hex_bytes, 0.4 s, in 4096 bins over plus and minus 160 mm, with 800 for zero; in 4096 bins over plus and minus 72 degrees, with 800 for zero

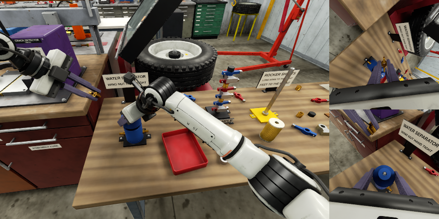R -136 403 412, -49 76 44, 67 0 74, 72. L -253 313 438, 45 80 41, 27 -55 79, 20. Base. Head 15 41. Camera 525, 0 66 75, 100 0 0

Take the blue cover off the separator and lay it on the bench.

9F17B85057EE801815831800800800800800800FFF800800800800800
